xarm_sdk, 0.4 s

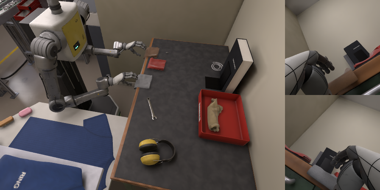R 504 -53 920, 83 26 -50, 49 9 86, 77, tips 11 4 133, 25 97 135, 6 97 135, -11 98 131. L 502 296 920, 86 -9 -50, -50 0 -87, 77, tips 11 -5 134, 25 -97 136, 7 -97 135, -12 -98 131. Base. Camera 745 -882 1820, -12 61 -78, 98 19 -1
right.set_servo_cartesian([503.9, -53.0, 920.3, 120.1, -2.8, 105.5])
right.set_gripper_position(629)
right.move_thumb(11.0, 4.2, 133.5)
right.move_index(25.1, 97.1, 135.2)
right.move_middle(6.3, 97.3, 135.4)
right.move_ring(-11.4, 98.4, 131.4)
left.set_servo_cartesian([501.8, 296.4, 920.2, -119.8, -2.8, -94.4])
left.set_gripper_position(627)
left.move_thumb(11.1, -4.6, 133.7)
left.move_index(24.9, -97.2, 135.5)
left.move_middle(6.5, -97.3, 135.1)
left.move_ring(-11.5, -98.4, 131.3)
base.move(0.0, 0.0, 0.0)

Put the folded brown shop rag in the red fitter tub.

right.set_servo_cartesian([510.1, -52.9, 920.5, 119.5, -3.0, 105.6])
right.set_gripper_position(613)
right.move_thumb(11.0, 6.2, 133.5)
right.move_index(25.1, 96.1, 135.2)
right.move_middle(6.3, 96.3, 135.4)
right.move_ring(-11.4, 96.4, 131.4)
left.set_servo_cartesian([508.2, 297.6, 919.4, -119.3, -2.9, -94.5])
left.set_gripper_position(611)
left.move_thumb(11.3, -5.0, 133.7)
left.move_index(24.9, -96.9, 135.5)
left.move_middle(6.5, -96.3, 135.1)
left.move_ring(-11.5, -96.5, 131.3)
base.move(-0.1, 0.0, 0.0)
